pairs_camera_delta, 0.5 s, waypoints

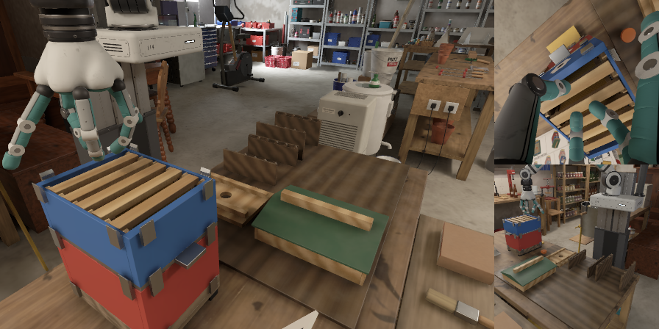R -227 -30 453, -2 88 48, 85 27 -46, 34, tips 0 -26 147, 103 -33 138, 15 20 146, -15 20 146, -101 -33 139. Base. Camera 467, 1 -88 -47

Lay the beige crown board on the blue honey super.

position x=+15 y=-20 z=+18 rotation rx=-0.1 ry=+9.8 rz=+5.3 grip=+25 thumb thumb_x=+0 thumb_y=-14 thumb_z=+0 index index_x=+10 index_y=-3 index_z=-8 middle middle_x=+8 middle_y=+12 middle_z=+1 ring ring_x=-8 ring_y=+12 ring_z=+1 little little_x=-10 little_y=-3 little_z=-9 | base forward=+0 left=+0 turn_left=+0.0
